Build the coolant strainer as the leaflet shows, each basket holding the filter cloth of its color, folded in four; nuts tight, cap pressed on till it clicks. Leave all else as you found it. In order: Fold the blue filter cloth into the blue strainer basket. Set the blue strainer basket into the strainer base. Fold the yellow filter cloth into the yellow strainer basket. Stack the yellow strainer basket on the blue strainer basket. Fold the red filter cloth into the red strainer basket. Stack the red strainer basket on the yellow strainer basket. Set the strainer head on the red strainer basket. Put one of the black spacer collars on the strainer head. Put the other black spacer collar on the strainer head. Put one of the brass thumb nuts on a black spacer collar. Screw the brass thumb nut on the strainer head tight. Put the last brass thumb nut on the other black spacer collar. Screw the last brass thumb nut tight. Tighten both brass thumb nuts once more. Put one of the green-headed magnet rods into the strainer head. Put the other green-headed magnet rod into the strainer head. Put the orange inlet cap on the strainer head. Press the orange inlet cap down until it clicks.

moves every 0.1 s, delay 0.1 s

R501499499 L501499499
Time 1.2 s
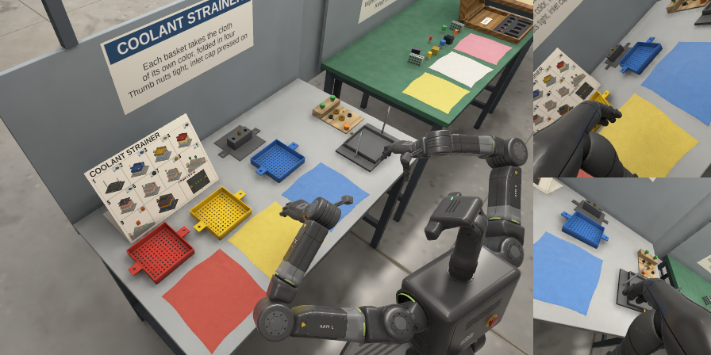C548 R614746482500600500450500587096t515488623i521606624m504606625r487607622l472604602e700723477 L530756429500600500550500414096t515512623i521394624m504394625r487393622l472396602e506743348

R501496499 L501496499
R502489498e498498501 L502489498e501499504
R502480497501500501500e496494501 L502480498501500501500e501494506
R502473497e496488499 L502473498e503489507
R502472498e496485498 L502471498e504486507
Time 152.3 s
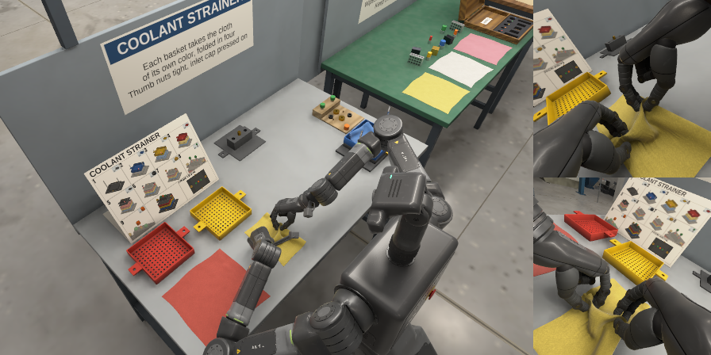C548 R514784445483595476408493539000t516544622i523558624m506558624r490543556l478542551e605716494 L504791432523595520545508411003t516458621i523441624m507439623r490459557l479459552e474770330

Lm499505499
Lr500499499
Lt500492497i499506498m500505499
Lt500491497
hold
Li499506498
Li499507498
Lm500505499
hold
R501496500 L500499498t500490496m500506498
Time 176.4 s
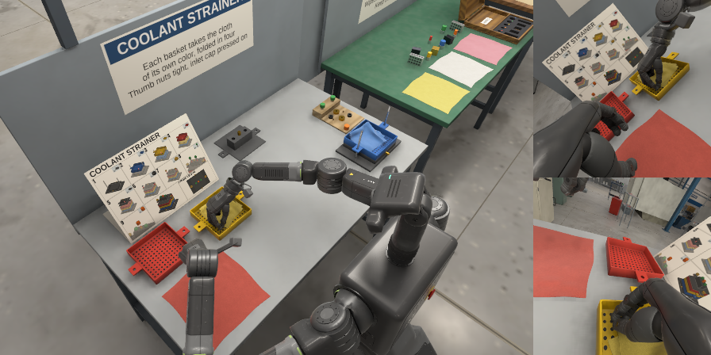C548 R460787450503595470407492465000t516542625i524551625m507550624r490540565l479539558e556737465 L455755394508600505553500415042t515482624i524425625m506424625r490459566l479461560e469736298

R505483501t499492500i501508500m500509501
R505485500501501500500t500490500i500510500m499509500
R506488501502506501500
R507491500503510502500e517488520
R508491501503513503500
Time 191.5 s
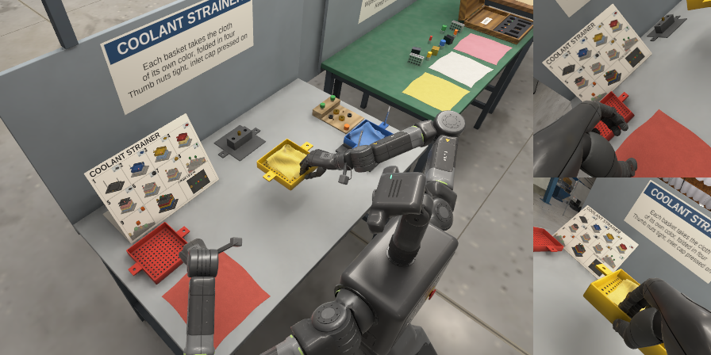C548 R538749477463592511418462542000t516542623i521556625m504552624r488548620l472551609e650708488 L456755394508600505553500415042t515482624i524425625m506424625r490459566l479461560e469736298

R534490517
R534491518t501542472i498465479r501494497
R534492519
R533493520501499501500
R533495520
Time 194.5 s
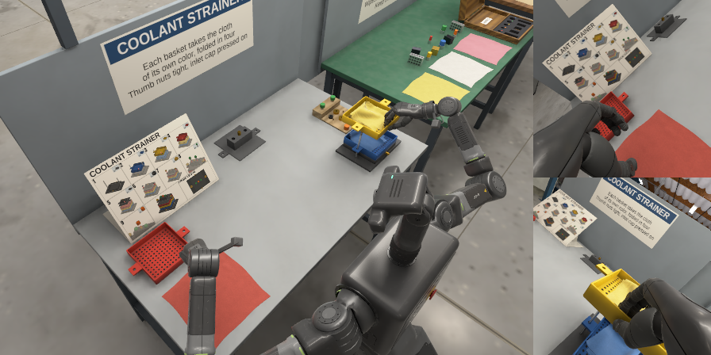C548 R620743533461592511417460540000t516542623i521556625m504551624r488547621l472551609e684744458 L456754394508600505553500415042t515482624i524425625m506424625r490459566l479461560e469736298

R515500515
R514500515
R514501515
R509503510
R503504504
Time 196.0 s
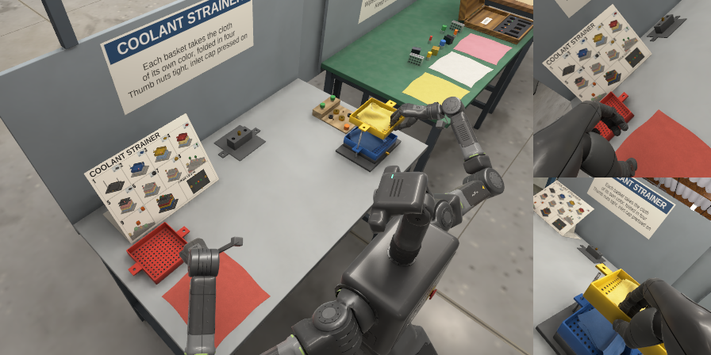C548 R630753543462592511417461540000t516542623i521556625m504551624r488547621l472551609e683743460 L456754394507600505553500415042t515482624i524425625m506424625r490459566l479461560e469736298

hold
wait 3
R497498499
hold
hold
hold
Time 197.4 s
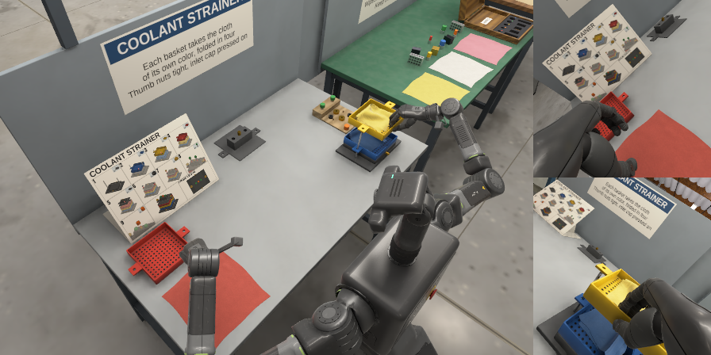C548 R629754543462592511417461540000t516542623i521556625m504551624r488547621l472551609e683744460 L456754394508600505553500415042t515482624i524425625m506424625r490459566l479461560e469736298

R498501499
hold
hold
hold
R499499499
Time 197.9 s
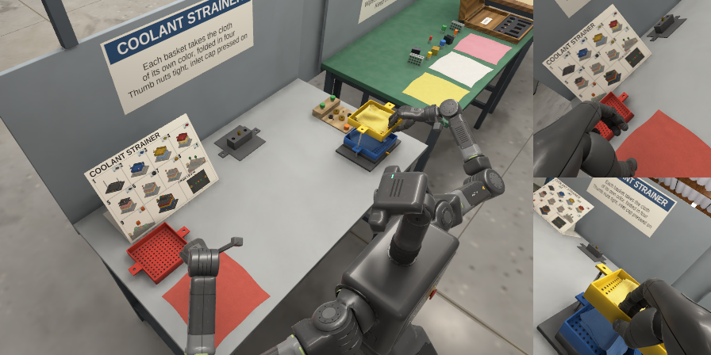C548 R629755543462592511418461541000t516542623i521556625m504551624r488547621l472551609e683744459 L456754394508600505553500415042t515482624i524425625m506424625r490459566l479461560e469736298

R499500499
R499501499
R499501500
R499501500
R499501500
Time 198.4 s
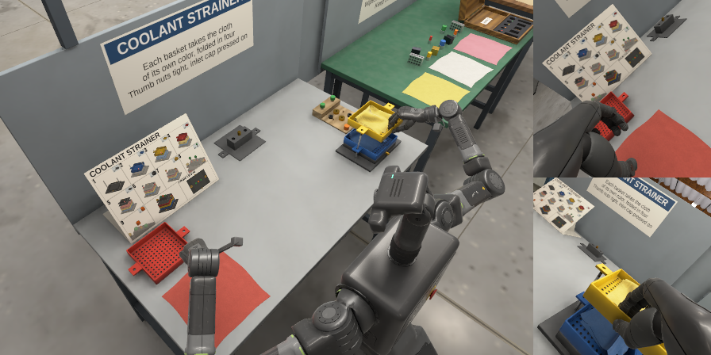C548 R628756543462592511418461541000t516542623i521556625m504551624r488547621l472551609e683744459 L456754394508600505553500415042t515482624i524425625m506424625r490459566l479461560e469736298

R499501499i498465477m501486491r501493496
R499501499
R499501499m501487492
R499501499t501543471m499488493r502496497
R500502499
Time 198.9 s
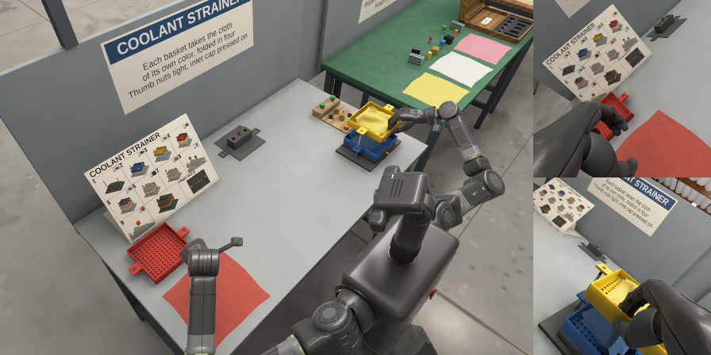C548 R628757543462592511418461541000t516542623i521556625m506552624r487547620l472551609e684745459 L456754394508600505553500415042t515482624i524425625m506424625r490459566l479461560e469736298

hold
R499501500m497491495r501493496
hold
R498500499
R499499499m499488493
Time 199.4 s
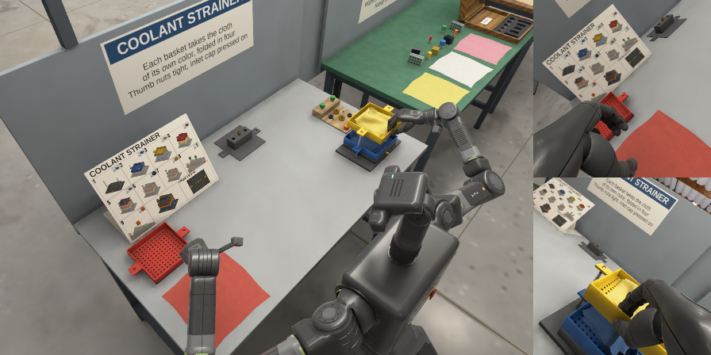C548 R629759543462592511418461541000t516542623i521556625m506552625r487547620l472551609e684745459 L456754394508600505553500415042t515482624i524425625m506424625r490459566l479461560e469736298

hold
hold
Ri497465478m496491495r502492496
R499499499
R499501499m497489494r502493496
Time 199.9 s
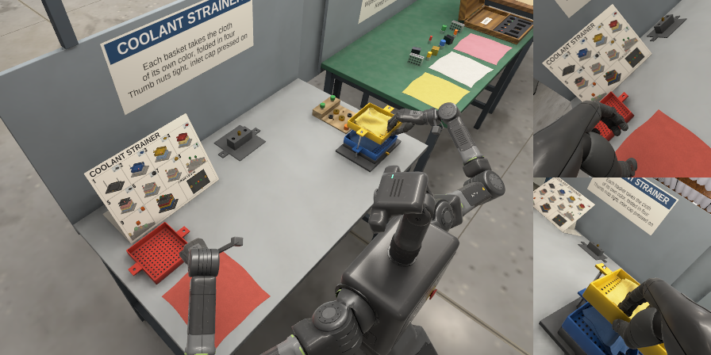C548 R629759543462592511418461541000t517542623i521556625m508552625r487547620l472551609e684745459 L456754394508600505553500415042t515482624i524425625m506424625r490459566l479461560e469736298

R499504500m500486492r502496498
R499506500
R499506500r502494497
R499506499m500488493r502492495
R499507499
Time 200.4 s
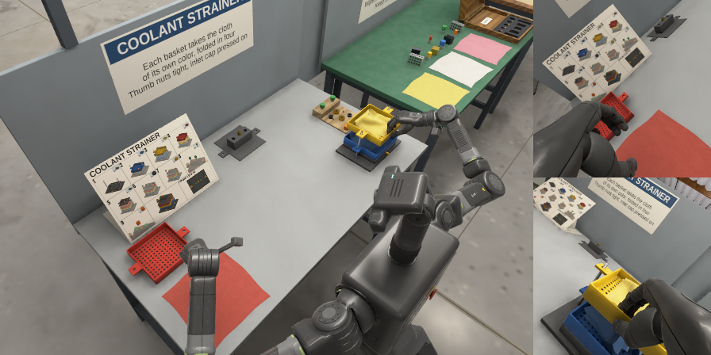C548 R629761543462592511418461541000t516542623i521556625m506552625r488548621l472551609e684746458 L456754394508600505553500415042t515482624i524425625m506424625r490459566l479461560e469736298

R499509499
R499509500m496490495
R499509500
R499509499m497489493
R499508499m500487492e499506499
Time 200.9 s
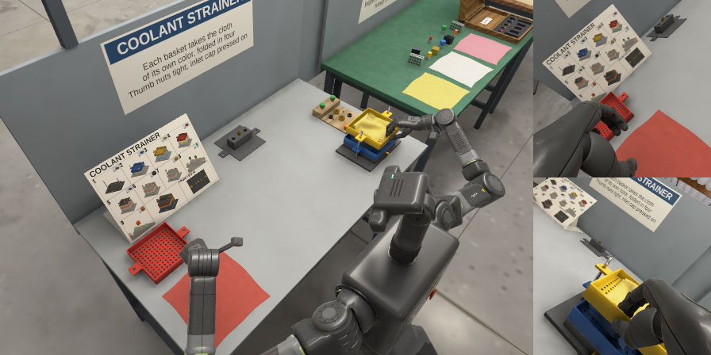C548 R629766543462592511418461541000t516542623i521556625m505552625r488547620l472551609e684747457 L456754394508600505553500415042t515482624i524425625m506424625r490459566l479461560e469736298

R499508499e498507500
R499508500m503486491
R499507500
R499507499
R499506499
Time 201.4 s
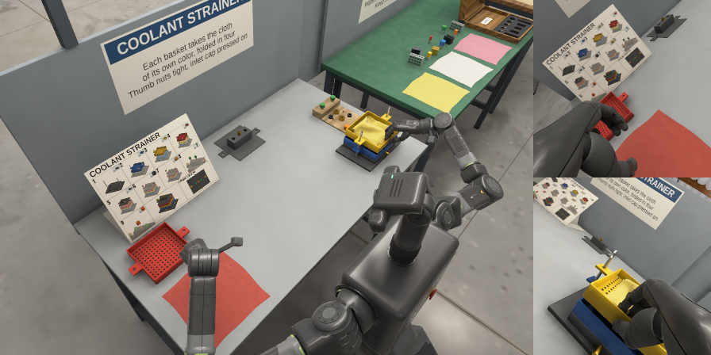C548 R629771543462592511418461541000t516542623i521556625m503551624r488547620l472551609e683749457 L456754394508600505553500415042t515482624i524425625m506424625r490459566l479461560e469736298

R499505500
R499503500
hold
hold
Rt501541473i497468480m502487492
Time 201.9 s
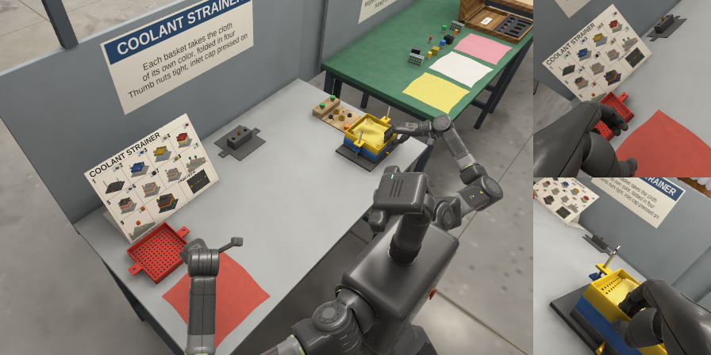C548 R629774543462592511418461541000t516542623i521556625m504551624r488547620l472551609e683750456 L456754394508600505553500415042t515482624i524425625m506424625r490459566l479461560e469736298

Rt499522490i499482492m501494497r501497498
Rt500499500i500499500m501500500r500501500
Ri499501500m501501500l500501500
Rt499499500i498501500m500502500r500502500l500502500
Rt499499499i499501499m500502499r500502500l500503500
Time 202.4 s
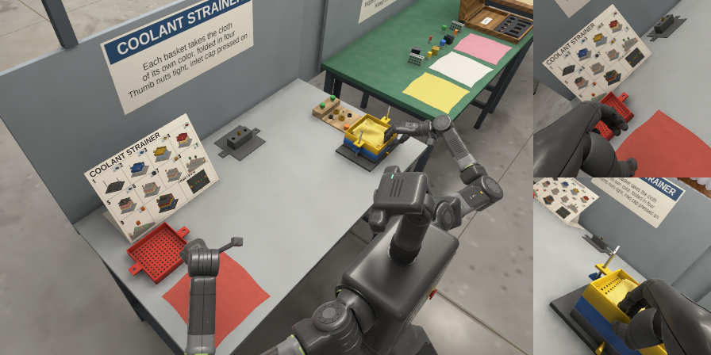C548 R629774543462592511418461541001t518539623i522558626m504553625r488549620l472552609e683750456 L456754394508600505553500415042t515482624i524425625m506424625r490459566l479461560e469736298

Rt499497499i500502499m500503499r500503500l500504500
Rt498492500i499506499m500509500r500512501l500508500
Rt498491501i499507499m500508501r500511501l500511500
Rt498494501i500504500r500510501
Rt499498501i500500501
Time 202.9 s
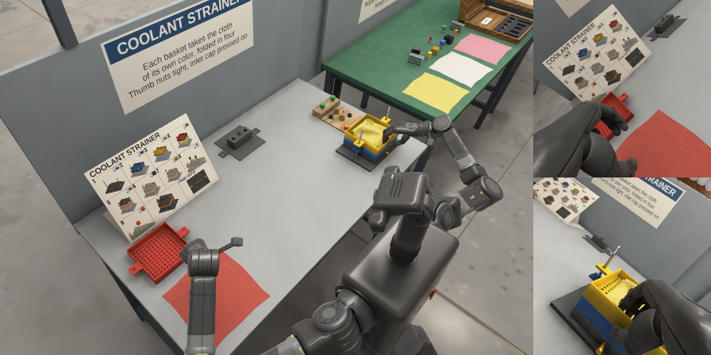C548 R629774543462592511418460541016t516532623i521564625m503561625r488560621l472562609e683750456 L456754394508600505553500415042t515482624i524425625m506424625r490459566l479461560e469736298

hold
Ri500498500r500501500
R499496500m500501500
R499492500
R499488500
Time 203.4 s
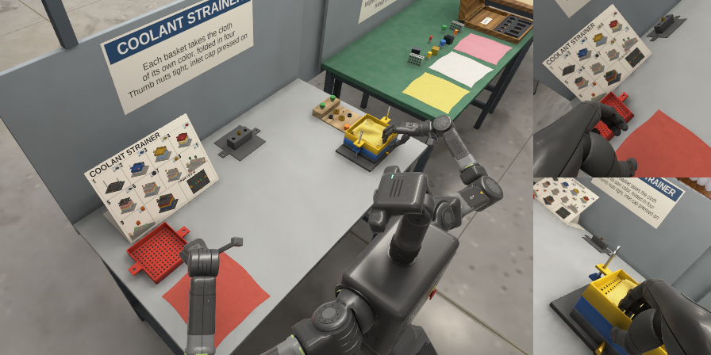C548 R629773543462592511418460541017t515531624i521563625m504562625r488563621l472565609e683750456 L456754394508600505553500415042t515482624i524425625m506424625r490459566l479461560e469736298

R499487499
R499485500
R499485500
R499484499
R499483498
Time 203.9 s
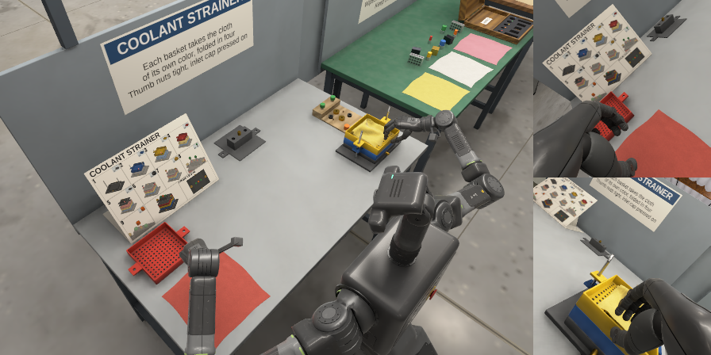C548 R629767543462592512418460541017t515531624i521563625m504563625r488563621l472565609e684748457 L456754394508600505553500415042t515482624i524425625m506424625r490459566l479461560e469736298

R500482498
R500483497
R501484495
R501485493
R502486493
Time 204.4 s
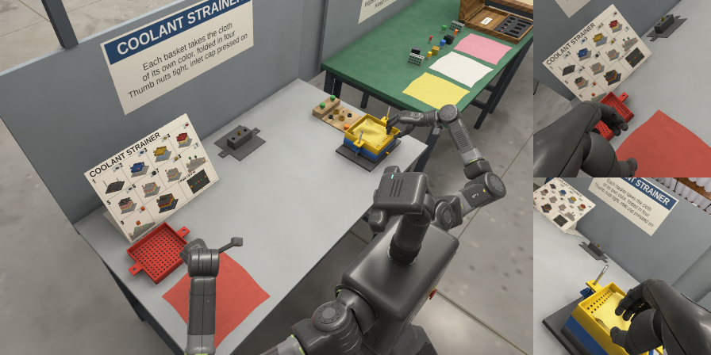C548 R629759541462592512418460541017t515531624i521563625m504563625r488563621l472565609e684746457 L456754394508600505553500415042t515482624i524425625m506424625r490459566l479461560e469736298

R502487493
R502488493
R501489493e500503499
R500492495
hold
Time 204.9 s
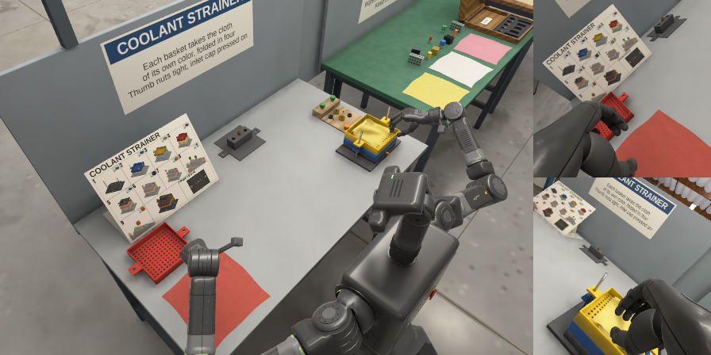C548 R631753538462592512418461541017t515531624i521563625m504563625r488563621l472565609e685746456 L456754394508600505553500415042t515482624i524425625m506424625r490459566l479461560e469736298

R499498499
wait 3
Rt500494501i501508502m500503501r500499499
Rt499481503i501522503m501515503r501488491l502494497
Rt500467501i502532501m502530503r502478473l506480485
Rt500464498i502531498m502537500r502480458l508473466
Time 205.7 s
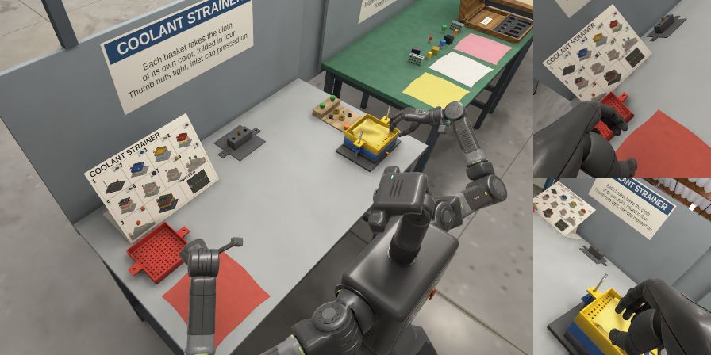C548 R631753538462592511418460541029t515525626i522571627m504567626r488560619l473564609e685747456 L456754394508600505553500415042t515482624i524425625m506424625r490459566l479461560e469736298

Rt501474496i502523496m502529497r502488459l504481457
Rm501516497r501498475l501494467
Rr500500490
Rr500500495l500501494
Rt500499500r500501496
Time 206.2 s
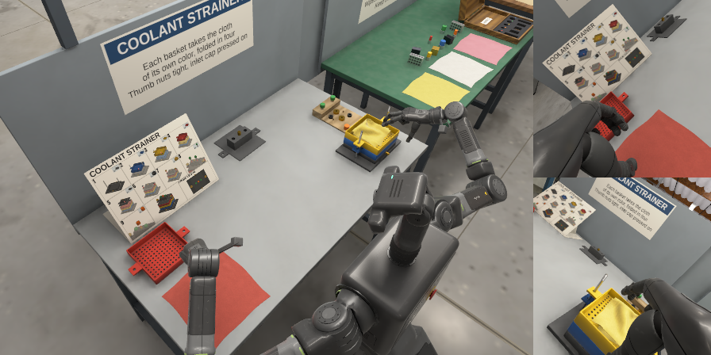C548 R631753538462592511418460541096t515489623i524605624m506606625r490539571l479539562e685747456 L456754394508600505553500415042t515482624i524425625m506424625r490459566l479461560e469736298

hold
hold
hold
R493496490499498498500t500502500i500499500m500499500 L501501505500503500500
R487493481499497498500t500503501i500497501m500497500 L503501511500506500500
R483492475499496497500t500505501i500496501m500496500r500500499 L504502515500507501500
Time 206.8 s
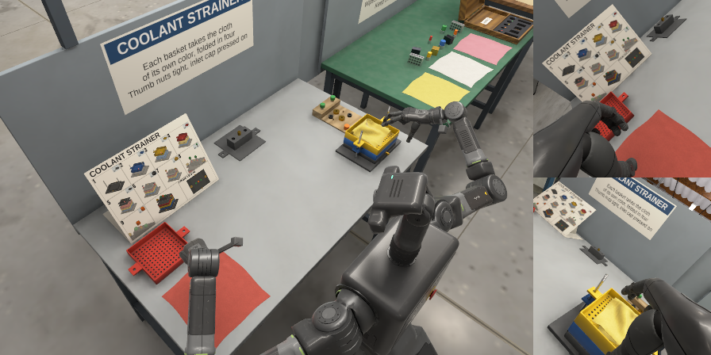C548 R630753537462592511417461541096t515488623i524605624m506606625r490540567l479539559e685747456 L456754394507600505552500415042t515482624i524425625m506424625r490459566l479461560e468737298

R482493474499495498500t500503501 L504502515500507501500
R482493473498495497500e501503496 L505503516500507501500
R481493473498495498500t500502500i500498500m500497500 L505502516500508500500
R480493472499495497500t500505501 L506502517500508500500
R479494471499494497500t500502500i500498500 L506503516500508500500
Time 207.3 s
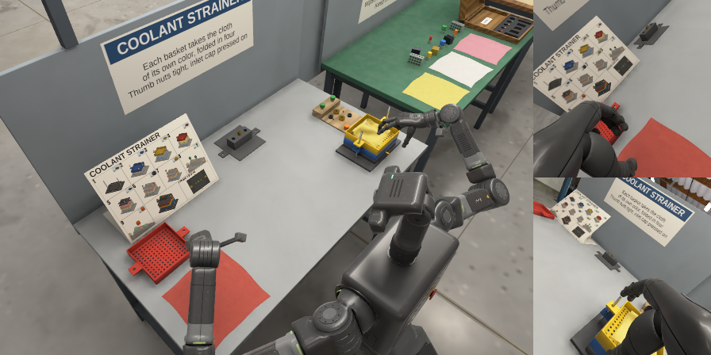C548 R622749524466594506413466535093t515493624i524601625m506602625r490540566l479539559e686748453 L459755402507600504541501409042t515482624i524425625m506424625r490459566l479461560e466740306

R478495470498494497500t500502500m500498500 L506504517500508501500
R477495469498494497500t500507501i500496501m500496500r500500498l500501499e500500500 L506504518500509501500
R475496469498494497500t499503500i500496500r499500500l500501500e499500502 L507503519500510500500
R473497469498494497500t500504500i500498500e499498503 L507504519501510500500
R471498468499492497500t500498499i500501499m500498500r500500501l500500501e499495505 L507504519501510501500
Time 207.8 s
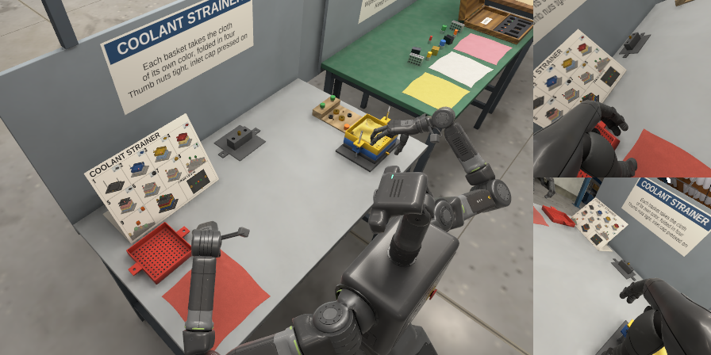C548 R611747509471596501408471527082t515500625i524596626m506597625r490540565l479539559e687747452 L463757411507600502526501404042t515482624i524425625m506424625r490459566l479461560e464743316

R470499467500490497500t500502499i500497499m500495500e498493507 L508504519501510501500
R468501466500489497500t500503500i500496500e497491510 L509505520500510501500
R467503466500488497500t500505500i500494500m500495500e496489512 L509505520500511501500
R466505465501487496500t500505500i500494500m500495500e493487516 L509506520500511501500
R465506464502486496500t500504500i500498500m500498500 L509505520501512500500
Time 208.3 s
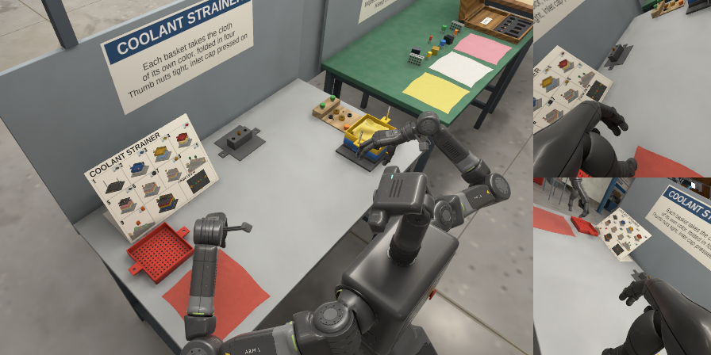C548 R596748492476597496403477511074t515502624i524592625m506591625r490540566l478539560e686744456 L467760420506600502509501400042t515482624i524425625m506424625r490459566l479461560e463746326

R464508463502486496500t500501500i500498500m500498500 L511506520501512500500
R464510463501486497500t500505500i500494500m501495500 L511506520501512501500
R464511463501486497500i500495500 L511506520501512501500
R465512463501486497500t500507500i500495500m500495500 L511506519500512501500
R465512463501487496500i500495500m500495500 L511507518500511501500
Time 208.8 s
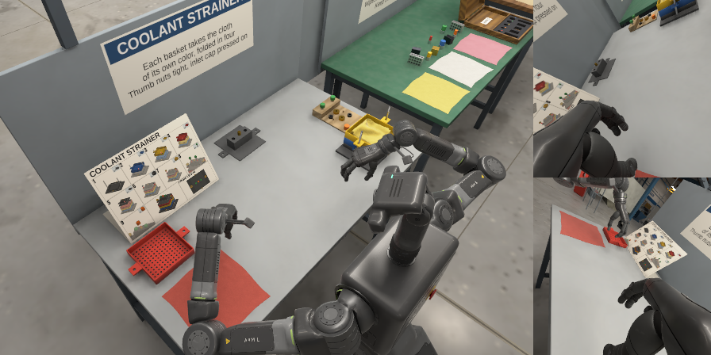C548 R579752474485599494402484487061t515508624i524584625m507585625r490540566l478539560e681733466 L472763431505600502488502401042t515482624i524425625m506424625r490459566l479461560e463748336

R465512463501487496500t500504500i500495500m500495500 L511507518501511501500
R466512463502487497500t500504500i500495500m500495500 L511507518501512500500
R467512465502487498500t500504500i500495500m500495500e457465528 L511507517501512500500
R468512466502488498500t500504500e452465526 L511507516501511501500
R469511468501489499500t500501500i500499500m500499500e450467522 L511507516501510501500
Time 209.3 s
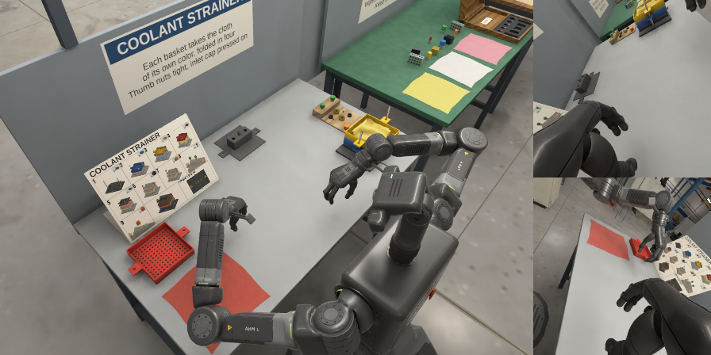C548 R563759457493600494407491465048t515515624i524578625m506578625r490540566l478539560e664716482 L478767440504600501468502405042t515482624i524425625m506424625r490459566l479461560e465750347

R471511469501489500500t500506499i500497499m500497499r500500499l500500499 L510506515501510501500
R471511470501489500500t500501500i500499500m500499500r500500501l501500500 L510507514500510501500
R473512472502490500500t500504500i500498500m500498500r500500499 L509507513500509501500
R474511473502491500500t500499501i500501501m500501501r500500501e448485508 L509506512501509500500
R475511474501492500500t500499500e449487504 L509506511501509500500
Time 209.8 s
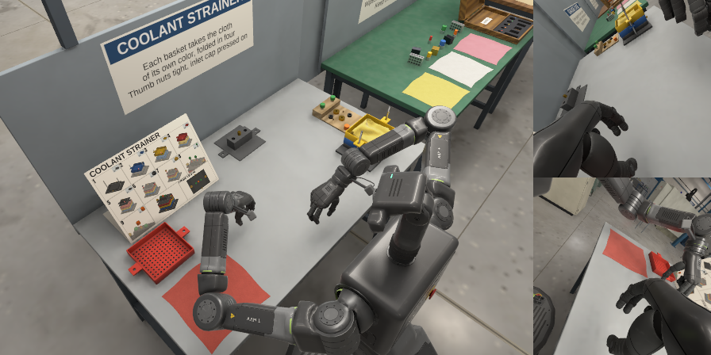C548 R548765442496600495415494447041t515519624i524575625m506575625r490540566l479539559e638703491 L483771448503600501452502412042t515482624i524425625m506424625r490459566l479461560e468751356

R476511475501492500500i500501500e452489502 L510506510501508501500
R477512476501491500500 L509505510501508501500
R478511477501492500500 L509505510501508501500
R479511478501492500500 L508505509500507500500
R480511478501493500500 L509505509500507500500
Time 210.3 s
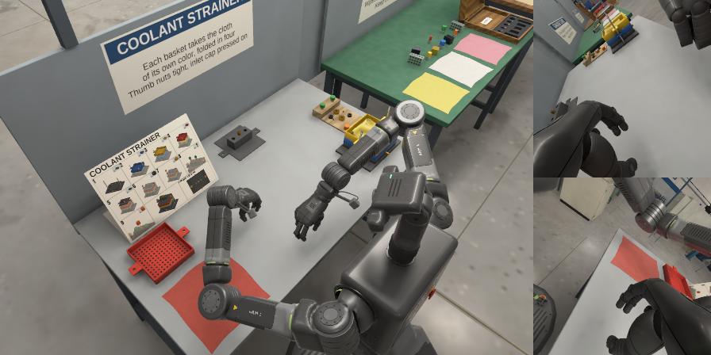C548 R536771430498600497424496436042t515518624i524575625m506575626r490540566l479539560e613698492 L487774454502600502440503420042t515482624i524425625m506424625r490459566l479461560e470752363

R480511479501493500500 L508505508500507500500
R482510481501493500500e465501492 L508505508501507501500
R488506488e478500494
Re492500498 Le500497502
R500499499500500501500 L501498499500500500500
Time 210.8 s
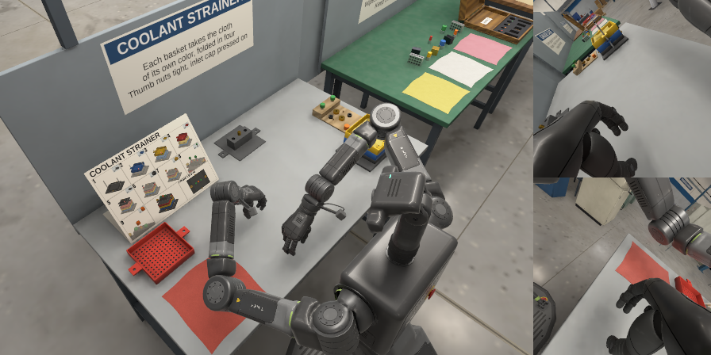C548 R527777421499600498432498427042t515518624i524575625m506576626r490540566l479539560e596699489 L491777458502600502432503427042t515482624i524425625m506424625r490459566l479461560e473752368

hold
hold
hold
hold
R502500499
hold
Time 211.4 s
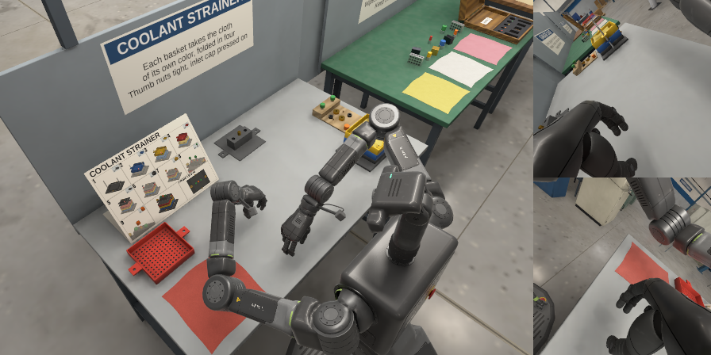C548 R526777421498600498432497427042t515518624i524575625m506576626r490540566l479539560e596699489 L491777458502600502432503427042t515482624i524425625m506424625r490459566l479461560e473751368

R502500500
R501499500
hold
hold
B500503500
B500511500
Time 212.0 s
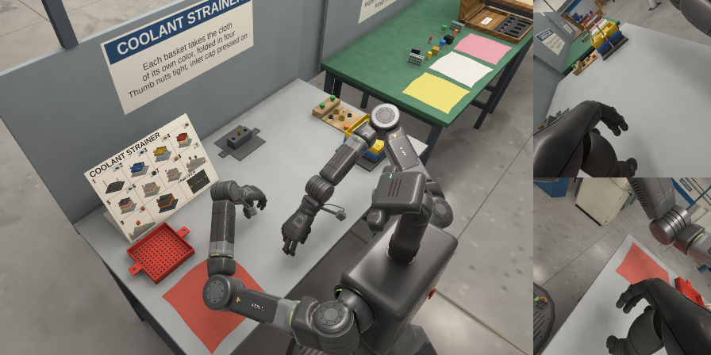C548 R527777421498600498432497427042t515518624i524575625m506576626r490540566l479539560e596700489 L491777458502600502432503427042t515482624i524425625m506424625r490459566l479461560e473751368

B500522500
L498499497 B500534500
B500544500
B500552501
B500559501
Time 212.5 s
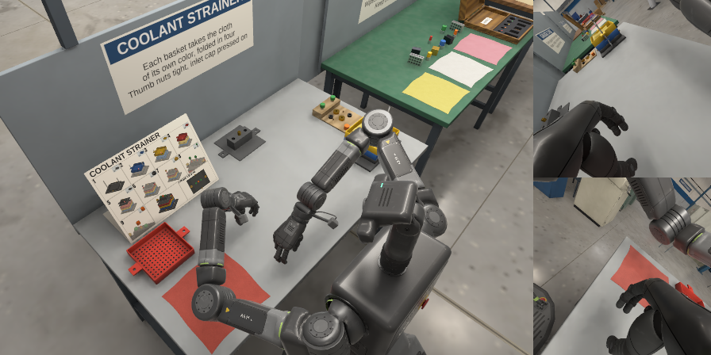C548 R518777412498600498432497427042t515518624i524575625m506576626r490540566l479539560e586699479 L482777449502600502432503427042t515482624i524425625m506424625r490459566l479461560e463751358

B500562500
B500564500
B500563501
B500561501
B500556500
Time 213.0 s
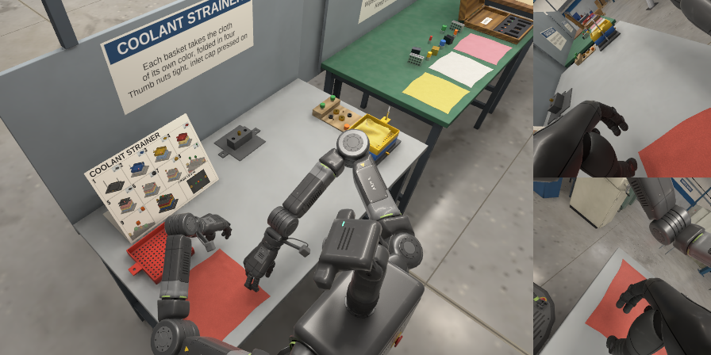C548 R495777388498600498432497427042t515518624i524575625m506576626r490540566l479539560e564700456 L459777425502600502432503427042t515482624i524425625m506424625r490459566l479461560e441751335

B500548500
B500539500
B500528500
B500517500
hold
